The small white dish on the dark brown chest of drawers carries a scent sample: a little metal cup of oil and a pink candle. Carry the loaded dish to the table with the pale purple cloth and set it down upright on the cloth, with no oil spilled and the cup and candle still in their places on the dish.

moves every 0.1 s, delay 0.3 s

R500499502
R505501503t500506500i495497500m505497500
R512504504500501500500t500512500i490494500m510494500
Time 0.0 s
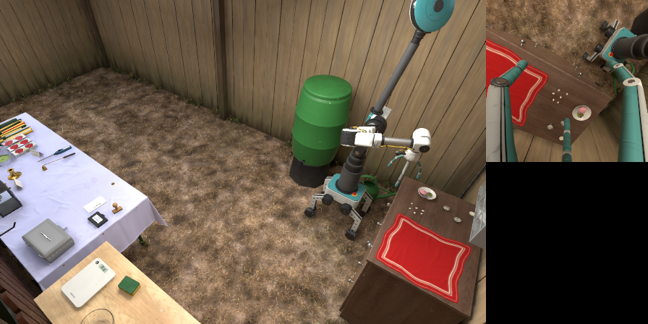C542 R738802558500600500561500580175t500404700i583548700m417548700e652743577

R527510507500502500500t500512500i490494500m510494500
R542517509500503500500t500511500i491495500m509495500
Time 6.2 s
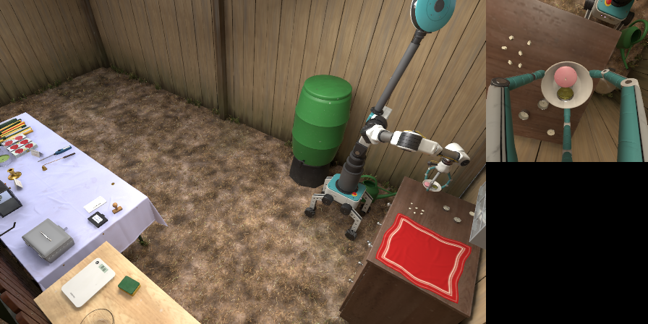C542 R807837571500600500576500565099t500444699i548528699m452528699e724734558

Ri487492499m513491499
hold
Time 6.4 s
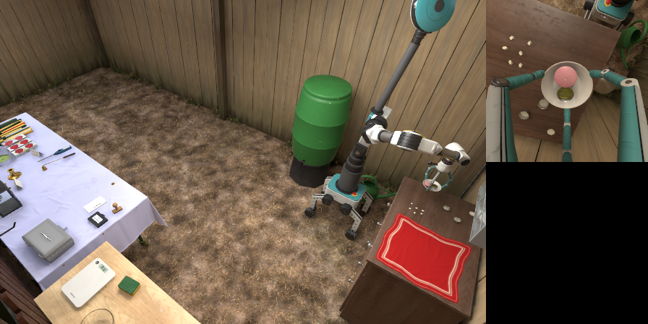C542 R807837571500600500576500565099t500444699i548528699m452528699e723734558

B500498499
B498494496
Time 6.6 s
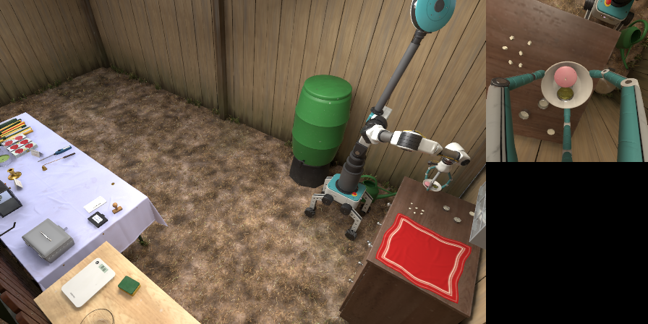C542 R807837571500600500576500565099t500444699i548528699m452528699e723734558

B497489491
B495483487
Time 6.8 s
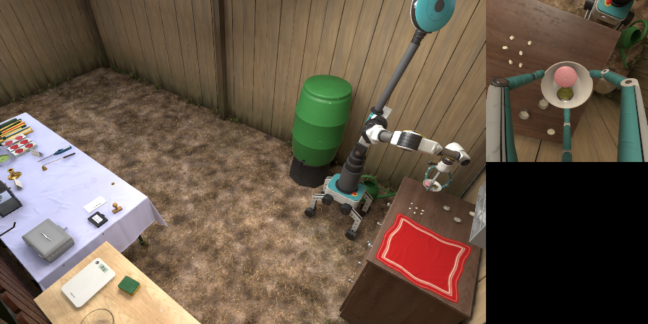C542 R807837571500600500576500565099t500444699i548528699m452528699e723734558

B493476483
B491471479
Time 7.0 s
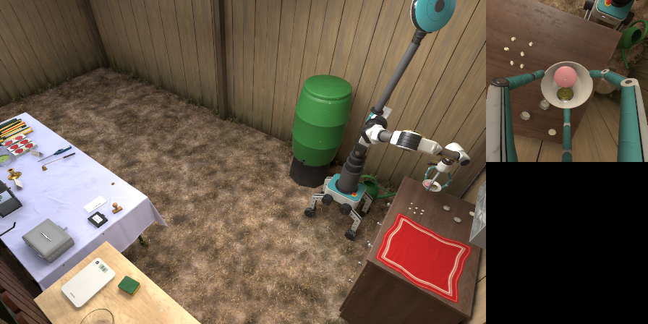C542 R805837570500600499576500565099t500444699i548528699m451528699e722734557

B490466475
B489462472
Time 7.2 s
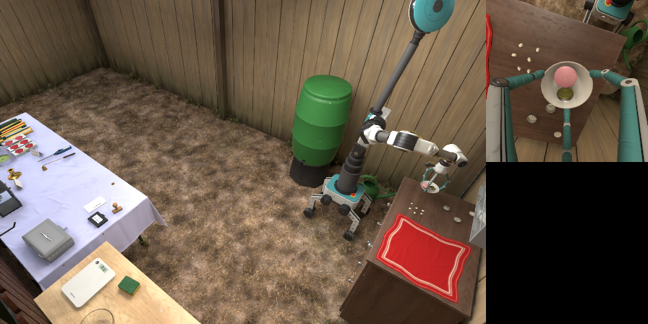C542 R799837566500600499578500563099t500444699i548528699m451528699e717734555

B487457469
B485453465
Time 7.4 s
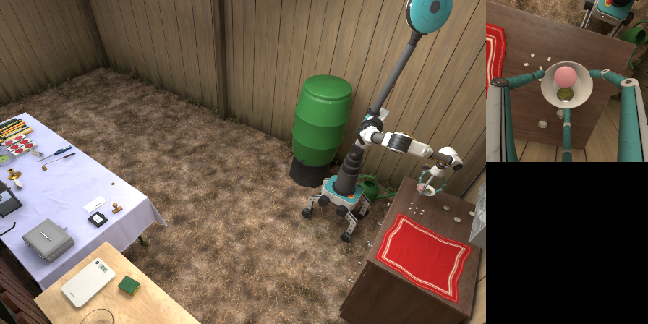C542 R790837560500600500580500560099t500444699i548528699m451528699e707734552

B483449461
B482445458
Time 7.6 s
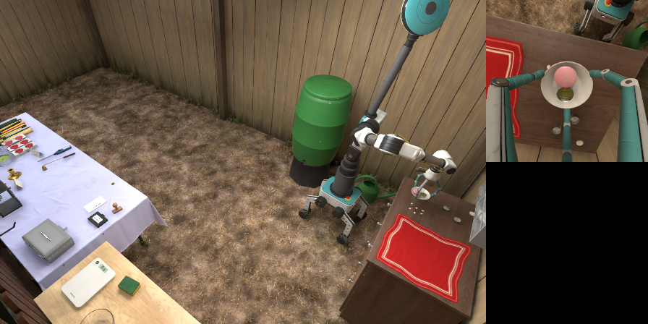C542 R777837552500600500582500557099t500444699i548528699m451528699e695734548

B481441456
B480438454
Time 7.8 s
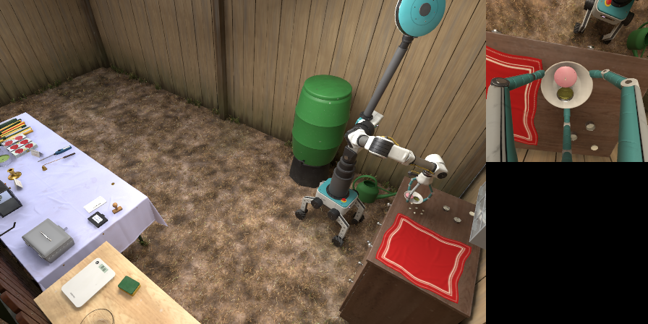C542 R761837544500600500585500552099t500444699i548528699m451528699e680734544

B479435451
B478433449
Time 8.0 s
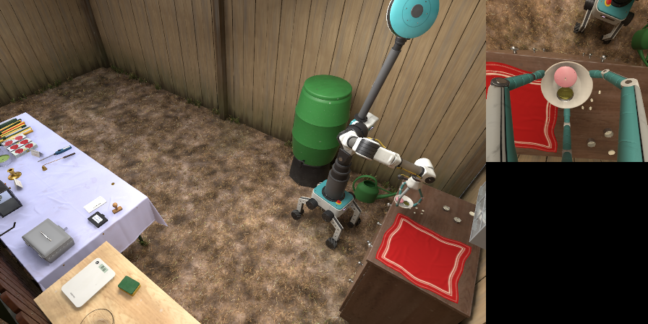C542 R742837535500600500588500547099t500444699i548528699m451528699e662734541

B477431448
Ri488491499 B476429447
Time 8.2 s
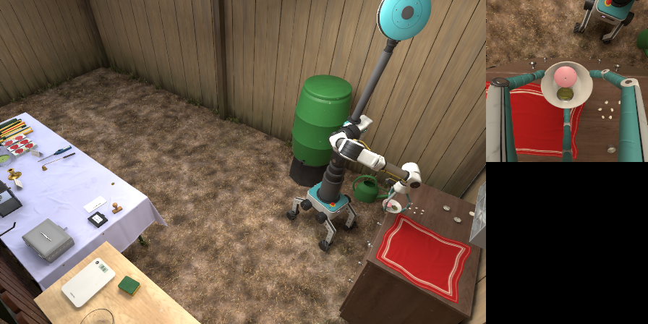C542 R720837527500600500591500541099t500444699i548528699m451528699e641734538

B476428446
B476427445
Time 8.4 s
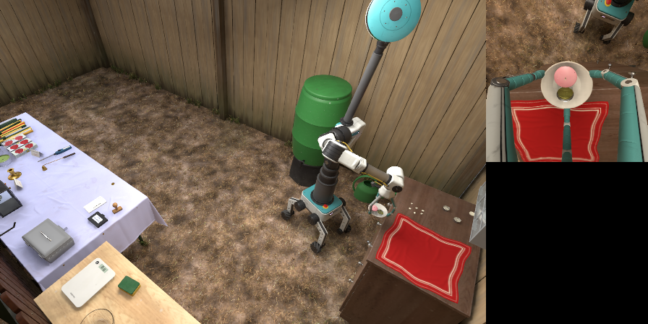C542 R696837520500600500594500534099t500444699i548528699m451528699e618734537

B475427444
B475426444
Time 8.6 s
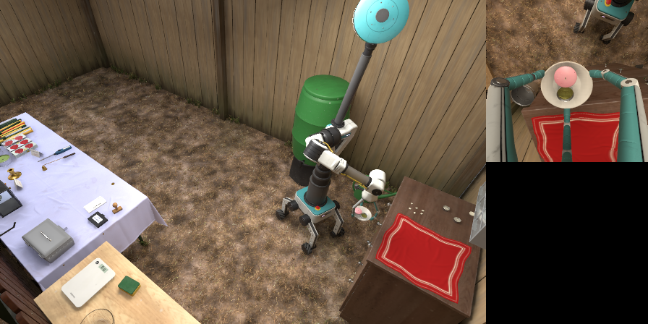C542 R670837514500600500596500526099t500444699i548528699m452528699e594734537

B476427445
B476428446
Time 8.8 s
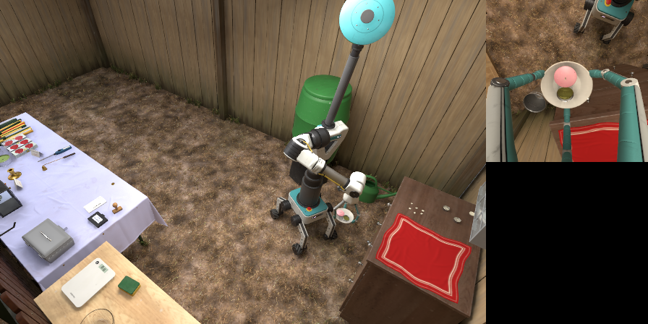C542 R642837510500600500598500519099t500443699i548527699m452528699e569734539

B476430447
B477431448
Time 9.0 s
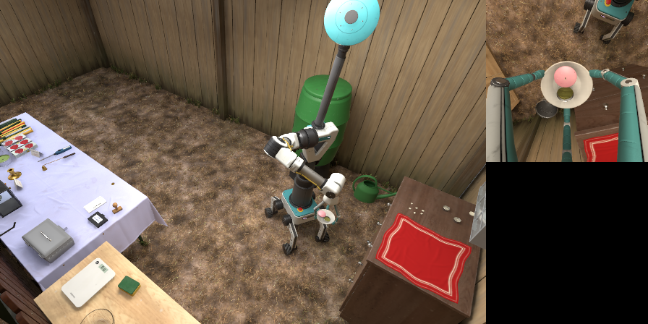C542 R615837509500600500599500510099t500443699i548527699m452528699e544734544

B478433450
B479436452
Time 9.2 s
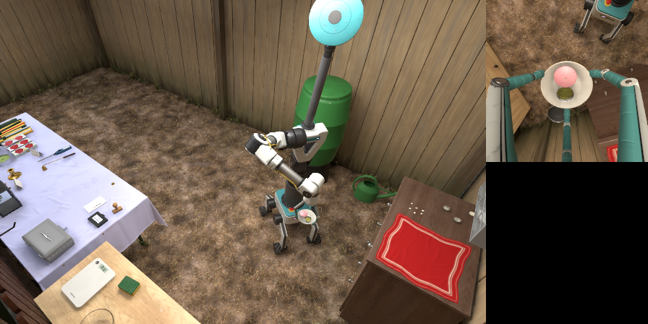C542 R588837509500600500600500503099t500443699i548527699m452528699e520734550

B480439454
Ri488492499m512491499 B482442456
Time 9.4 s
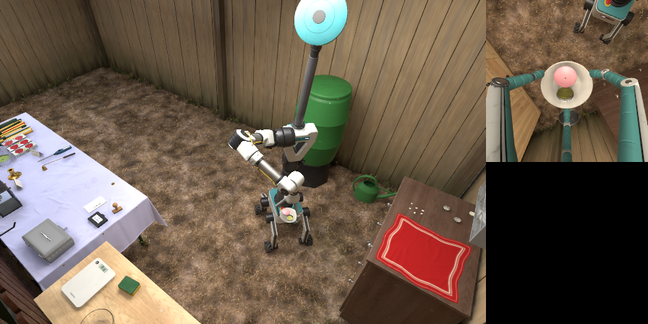C542 R562837512500600499600500495099t500443699i548527699m452528699e498734558

B483445459
B484450462
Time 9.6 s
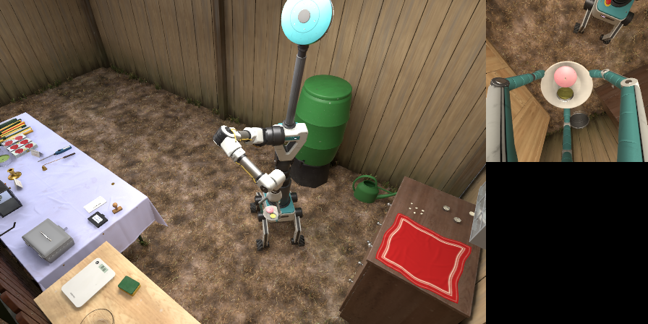C542 R539837516500600500599500488099t500443699i548527699m452528699e478734566

B485454465
B487458469
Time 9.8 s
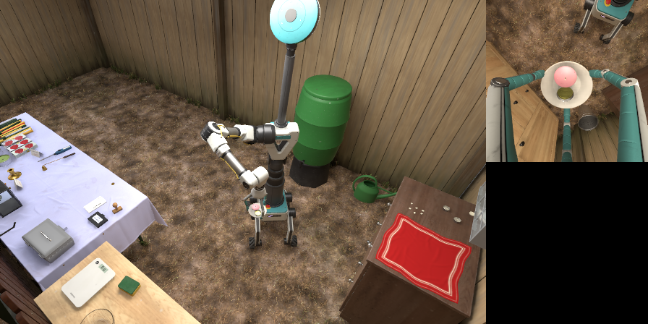C542 R518837522500600499598500482099t500443699i548527699m452528699e460734575

B489463472
B490468476
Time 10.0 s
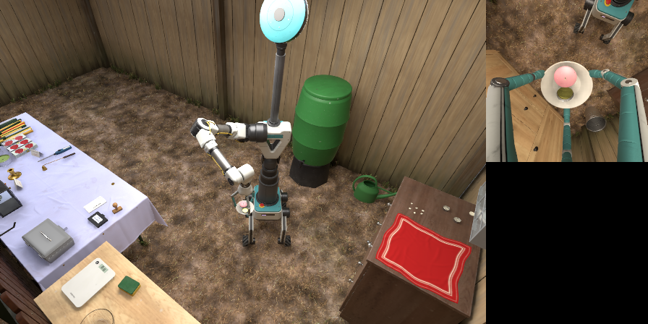C542 R501837527500600499597500477099t500443699i548527699m452528699e445734584

B492473480
B494478484
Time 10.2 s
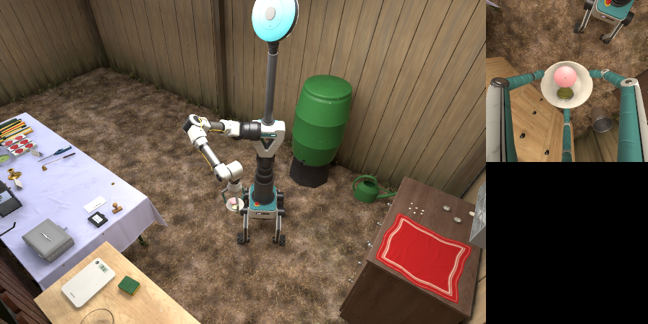C542 R487837532500600499596500472099t500443699i548527699m452528699e433733592

B495484488
B497490492
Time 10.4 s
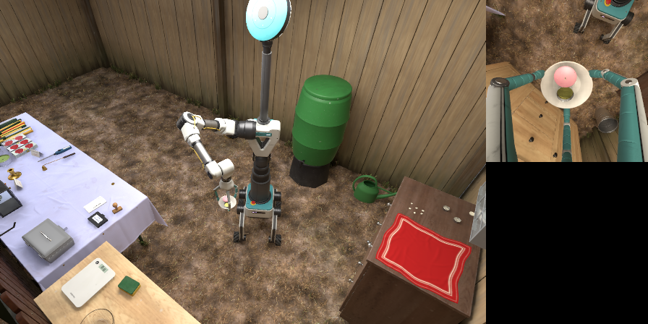C542 R476837537500600499595500469099t500443699i548527699m452528699e424733599

B499495496
B500497498
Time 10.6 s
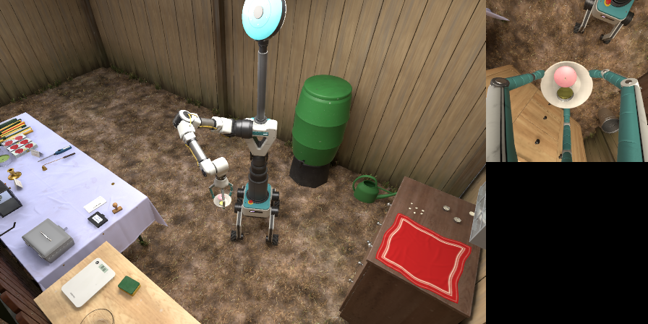C542 R469837540500600499594500467099t500443699i548527699m452528699e417733604

B502494498
B504487495
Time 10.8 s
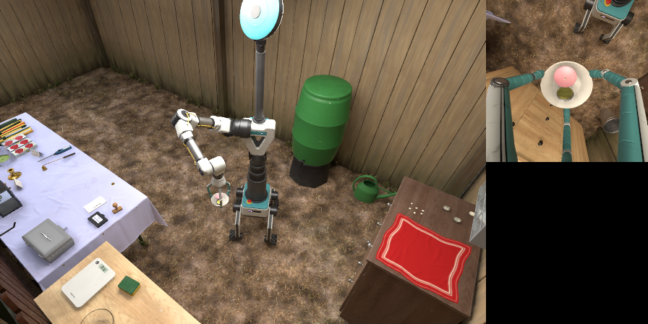C542 R466837541500600499594500466099t500443699i548527699m452528699e414733606

B505480492
B506473489
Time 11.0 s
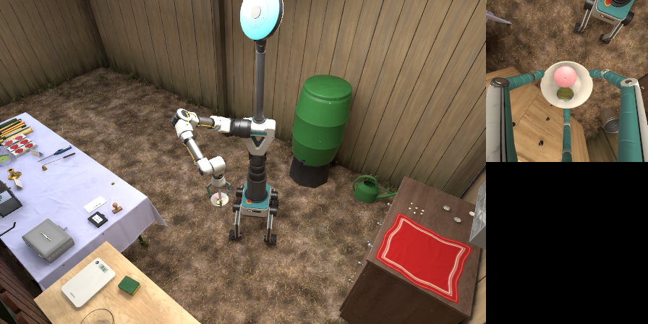C542 R466837541500600500594500466099t500443699i548527699m452528699e414733607

B508468487
B509463485
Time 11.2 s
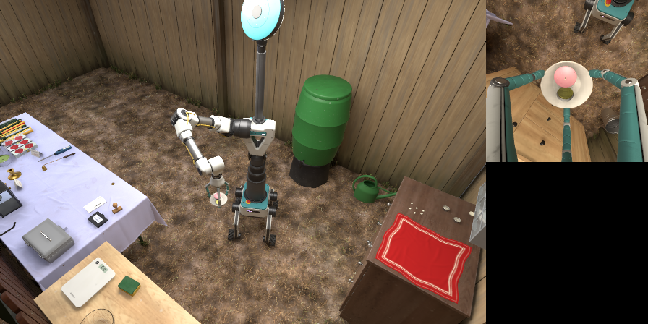C542 R463837541499600500594501465099t500443699i548527699m452528699e411734607

B510458483
B511454480
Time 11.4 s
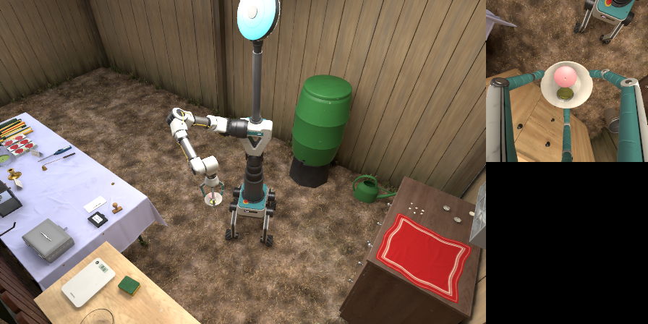C542 R454837542500600499593500463099t500443699i548527699m452528699e404734609

B512449478
B513445476
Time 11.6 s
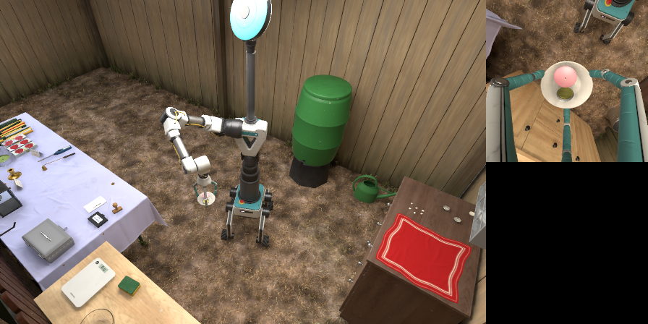C542 R442837543500600500592500461099t500443699i548527699m452528699e395734611

B514440475
B515437473
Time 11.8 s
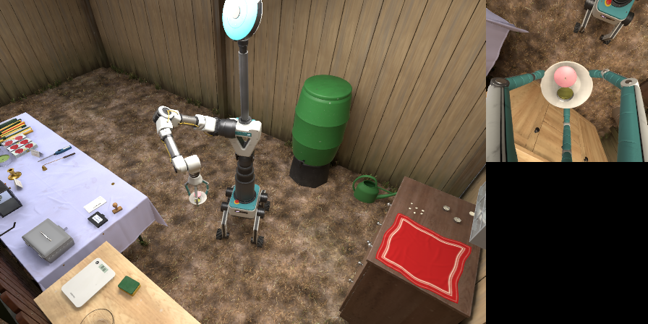C542 R429837544500600499591500459099t500443699i548527699m452528699e384734614

B516433472
B516431471
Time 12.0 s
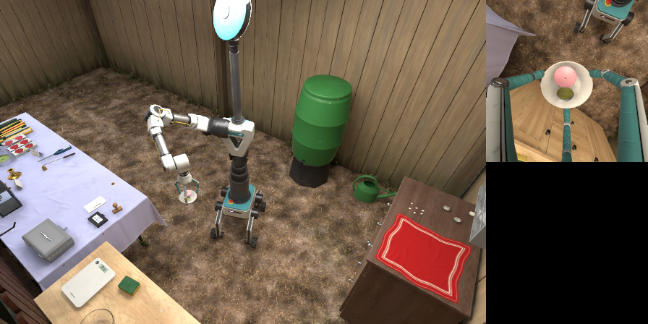C542 R412837547500600499590500455099t500443699i548527699m452528699e370734618

B517429471
B517427470
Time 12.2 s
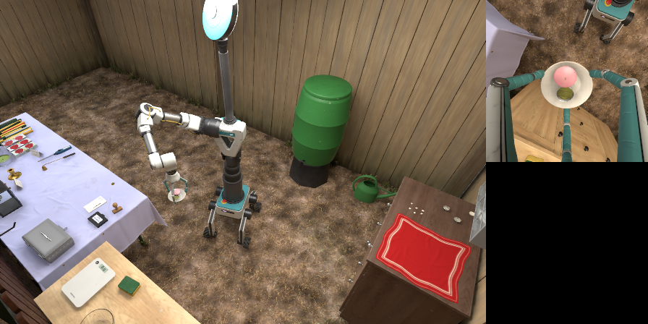C542 R394837550500600500588500452099t500443699i548527699m452528699e355734623

B517426469
B517425468
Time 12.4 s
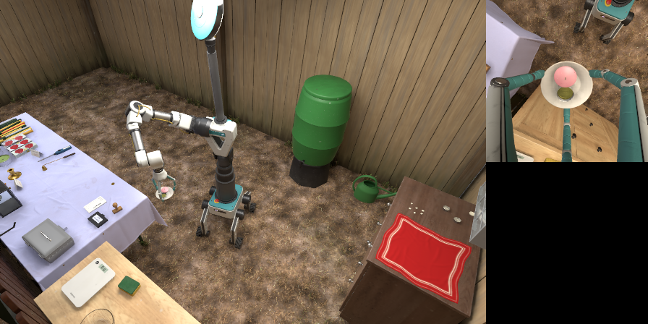C542 R374837555500600500586500448099t500443699i548527699m452528699e339734629

B517426468
B517426469
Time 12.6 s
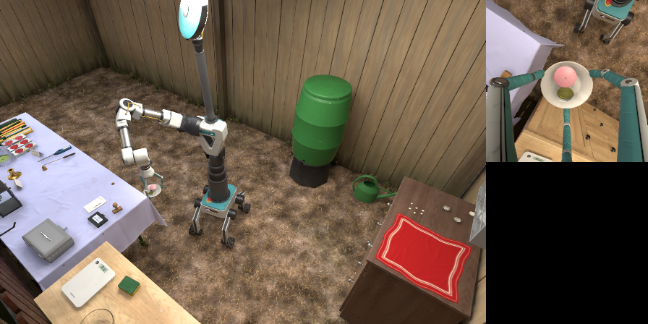C542 R354837560500600500583500444099t500443699i548527699m452528699e322734636

B517427470
B516428470
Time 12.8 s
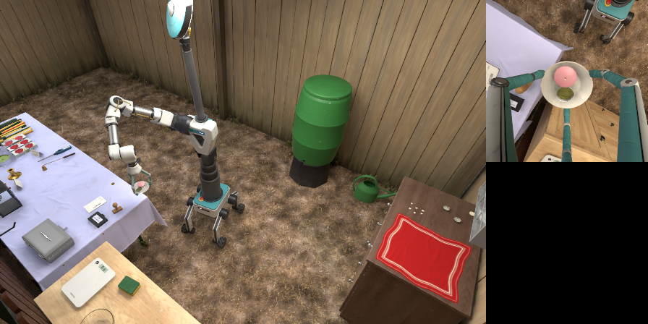C542 R333837567500600499580500441099t500443699i548527699m452528699e305734644

B516430470
B515433471
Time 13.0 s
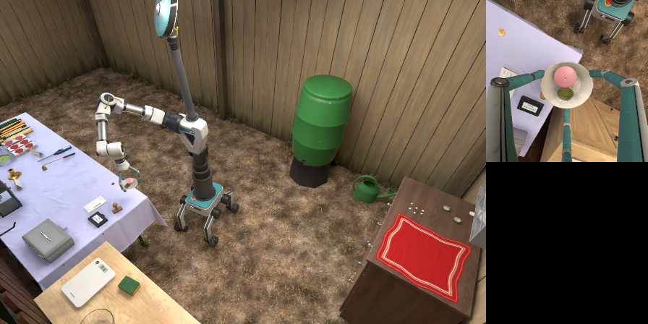C542 R313837575500600499578500437099t500443699i548527699m452528699e289734652

B515436473
B514439475
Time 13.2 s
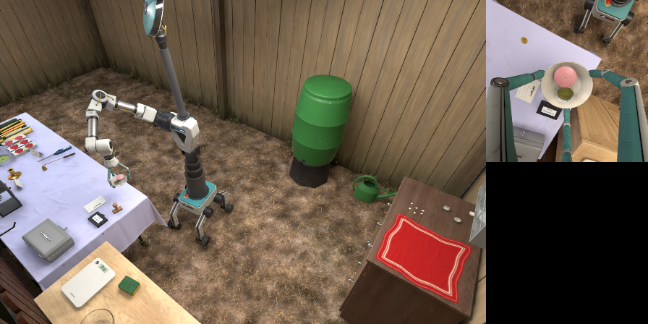C542 R294837583500600500575500434099t500443699i548527699m452528699e273734661

B514443476
B513447478
